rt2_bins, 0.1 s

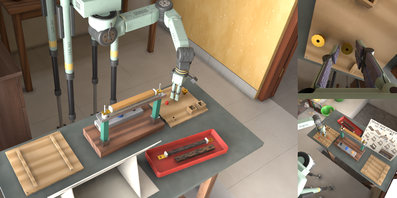R 576 242 37, 0 0 -100, 47 -88 0, 38. Base. Camera 1525 -690 1166, -58 46 -67, 55 83 10

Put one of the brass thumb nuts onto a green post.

0 128 128 128 128 128 128 212 128 128 128
